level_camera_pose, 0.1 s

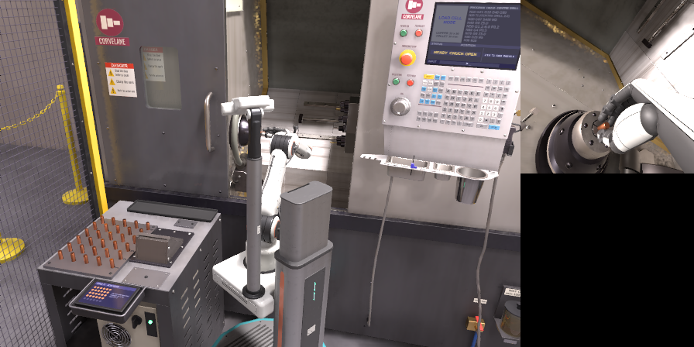R 34 710 2218, -95 -2 30, 30 0 95, 14, tips 21 48 176, 34 83 178, 9 84 178, -14 61 79, -31 60 72. Base. Camera 1863, 0 40 92, 100 -1 0
R509677805405498530530500595014t500500500i500500500m500500500r500500500l500500500 B500500500

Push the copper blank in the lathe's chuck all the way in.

R513678804405498530530500595017i500502500m500501500r500498503l500500502
